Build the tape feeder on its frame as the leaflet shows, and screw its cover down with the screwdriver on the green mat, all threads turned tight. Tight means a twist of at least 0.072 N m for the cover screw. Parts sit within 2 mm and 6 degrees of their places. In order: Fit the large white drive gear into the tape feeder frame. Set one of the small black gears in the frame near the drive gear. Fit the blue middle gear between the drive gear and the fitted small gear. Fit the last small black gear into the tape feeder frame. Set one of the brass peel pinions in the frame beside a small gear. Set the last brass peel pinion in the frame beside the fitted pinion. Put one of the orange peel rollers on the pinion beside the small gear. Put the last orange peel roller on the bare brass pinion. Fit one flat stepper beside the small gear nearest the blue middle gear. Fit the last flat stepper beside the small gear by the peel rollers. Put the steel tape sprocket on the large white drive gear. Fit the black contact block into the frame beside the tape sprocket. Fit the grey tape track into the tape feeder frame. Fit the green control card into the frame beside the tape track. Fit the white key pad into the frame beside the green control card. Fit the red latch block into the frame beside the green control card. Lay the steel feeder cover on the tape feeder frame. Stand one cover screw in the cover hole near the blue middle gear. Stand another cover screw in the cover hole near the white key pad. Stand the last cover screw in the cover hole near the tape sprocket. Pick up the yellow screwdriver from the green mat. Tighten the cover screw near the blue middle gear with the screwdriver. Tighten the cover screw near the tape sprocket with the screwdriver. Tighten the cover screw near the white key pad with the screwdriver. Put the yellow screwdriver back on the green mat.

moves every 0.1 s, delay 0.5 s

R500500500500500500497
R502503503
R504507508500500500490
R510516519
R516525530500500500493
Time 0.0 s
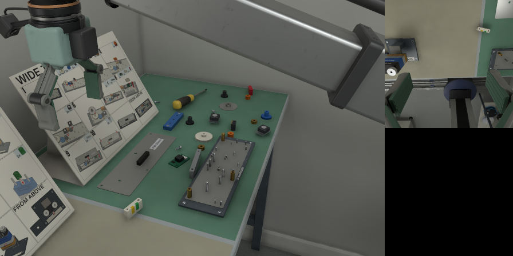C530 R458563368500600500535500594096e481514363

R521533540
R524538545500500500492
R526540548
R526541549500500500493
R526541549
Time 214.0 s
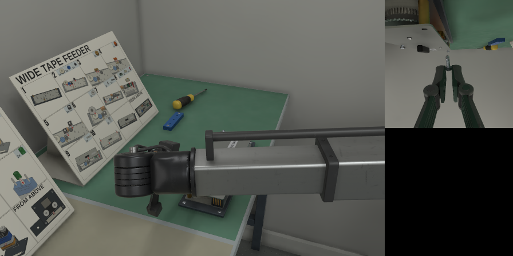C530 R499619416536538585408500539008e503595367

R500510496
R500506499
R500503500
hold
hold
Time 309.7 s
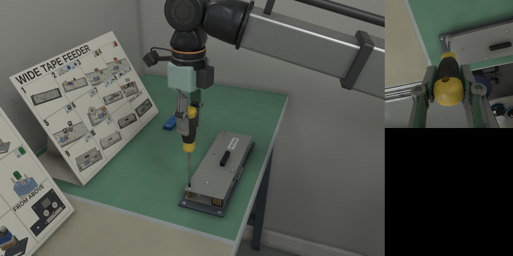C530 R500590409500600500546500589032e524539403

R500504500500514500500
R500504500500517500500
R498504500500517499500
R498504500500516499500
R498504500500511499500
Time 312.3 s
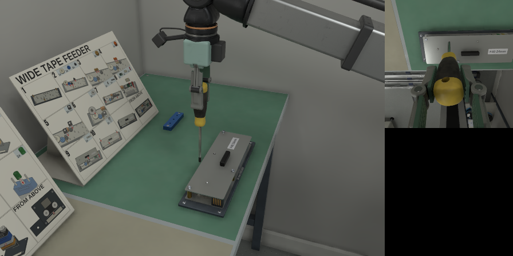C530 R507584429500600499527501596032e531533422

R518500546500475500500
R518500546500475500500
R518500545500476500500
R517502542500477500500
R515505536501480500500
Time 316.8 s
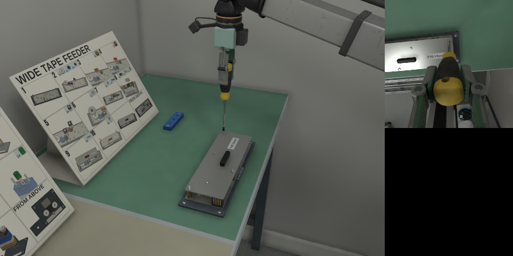C530 R524589471500600500550500586032e544538457

R500504501499573499500
R501504499500573500500
R501504499500573500500
R501504499500569500500
R499504501499550499500
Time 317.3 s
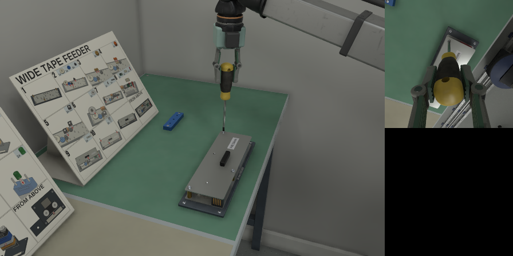C530 R524589471499600500600501503032e544538457

R499504501
hold
R500504499500504500500
hold
hold
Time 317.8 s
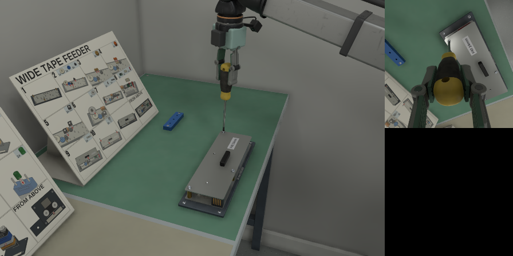C530 R524589471499600500556501417032e544538457

R500504500
R500502500
R500498500
R500496499500488500500
R500495500500466500500
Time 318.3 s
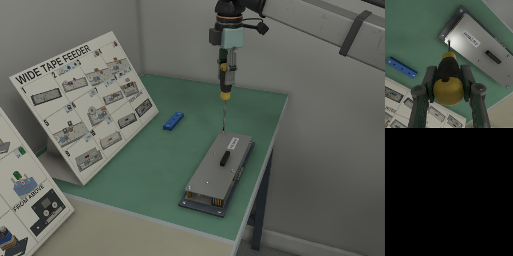C530 R524589471500600500534500406032e544538457

R500496500500446500500
R500498501500434500500
R500500500500430500500
R500500500500429500500
R499500500500429500500
R499500500500429500500
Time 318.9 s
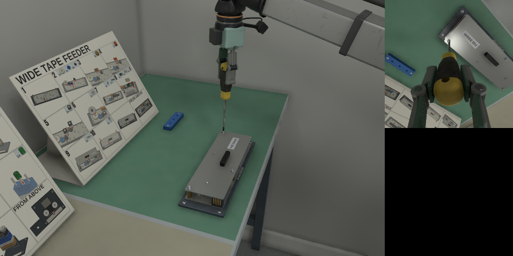C530 R524588471500600500545500411032e544538457

R500500500500429500500
R500500500500429500500
R500500500500428500500
R500500500500428500500
R500500499500428500500
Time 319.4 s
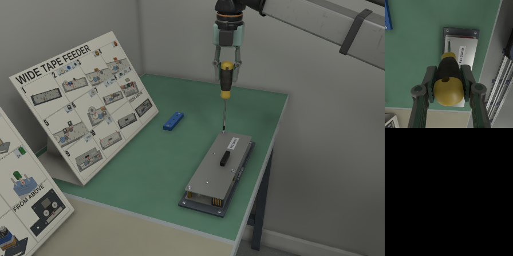C530 R524588471500600500600500495032e544537457

R500500499500428500500
R500500499500429500500
R500499500500429500500
R499499500500429500500
R501499500500428501500
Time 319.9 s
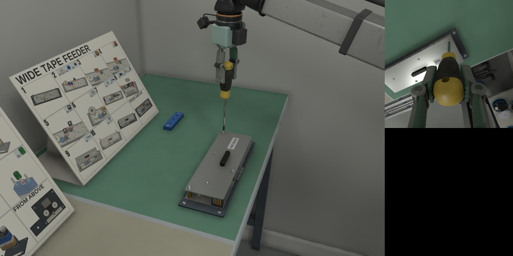C530 R524588471500600500565500576032e544537458

R501500500500428501500
R502500500500428501500
R500500500500428500500
R500500501500428500500
R499500501500429500500
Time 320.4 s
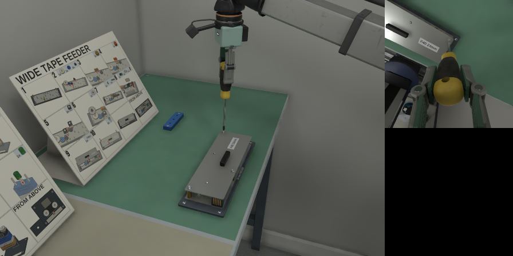C530 R524588471500600500471500596032e544537457

R499500500500429500500
R499500500500441500500
R500500500500462500500
R502500500500482501500
hold
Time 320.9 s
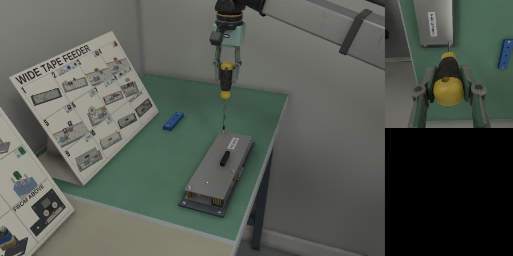C530 R524588471500600500401500516032e544537458

hold
R500499500500499500500
hold
hold
R500502500500503500500
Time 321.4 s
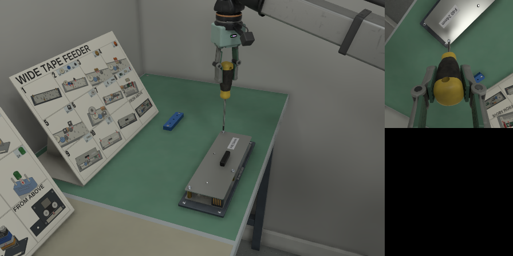C530 R524588471500600500411500455032e544537458

R500505500500508500500
R498506500500527499500
R498504500500546499500
R500503499500561500500
R499504498501568500500
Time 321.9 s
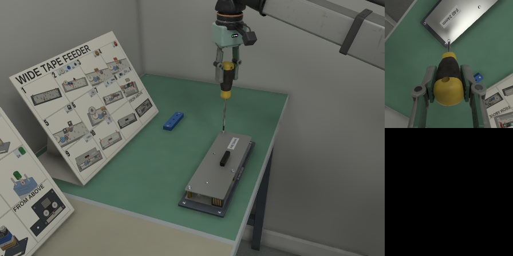C530 R524588471500600500412500453032e544537458

R500504500500571500500
R499504500500571500500
R499503500500571500500
R500503500500571500500
R500503500500571500500
